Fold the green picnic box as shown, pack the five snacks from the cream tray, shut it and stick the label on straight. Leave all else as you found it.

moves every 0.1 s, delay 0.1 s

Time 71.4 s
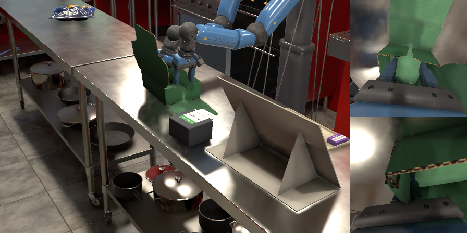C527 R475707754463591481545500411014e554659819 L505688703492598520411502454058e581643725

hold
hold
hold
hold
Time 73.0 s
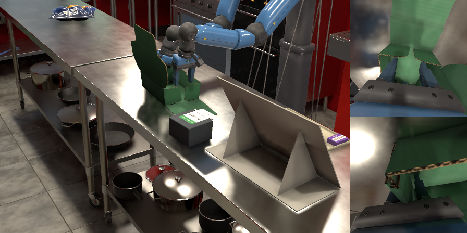C527 R474707753463591483544501410032e554659818 L505688703492598520411502454058e581643725

R498513507505503504500
hold
R499513504501501503500
R499513503
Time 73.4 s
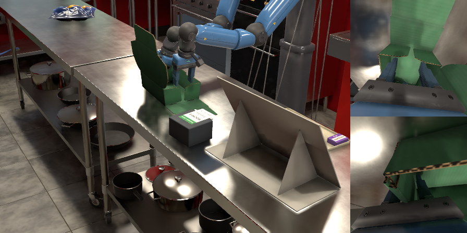C527 R474707755460591490541508409040e553658816 L505688703492598520411502454058e581643725

hold
hold
R499515503500501503500
R499517504501501503497
R499518504501501503500
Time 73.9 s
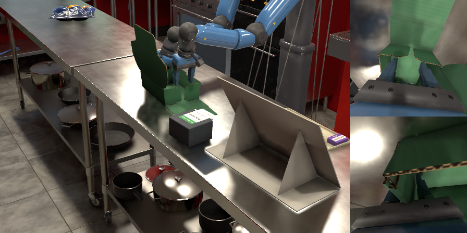C527 R474707755460591491540509409040e553658816 L505688703492598520411502454058e581643725

R499519504501501503500
R499520504501501504500
R499521504501501504500
R499521504501501504500
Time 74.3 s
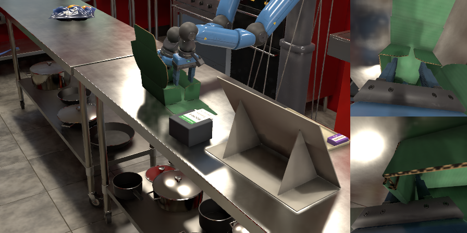C527 R474707755460591493540510409037e553658816 L505688703492598520411502454058e581643725

hold
hold
R499519503 L497502494500501500503
R499517503 L497503490
R499515503 L497503490500501499500
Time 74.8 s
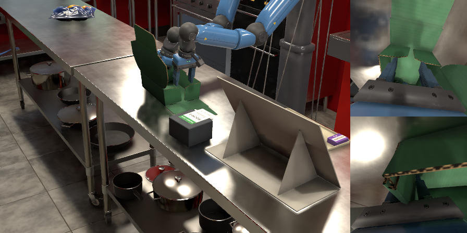C527 R474707755460591493540511409037e553658816 L505688702492598520411501455058e581643724

R499515503 L497503493
R499515503 L497504496500501500503
L498506499500500500497
L498506500
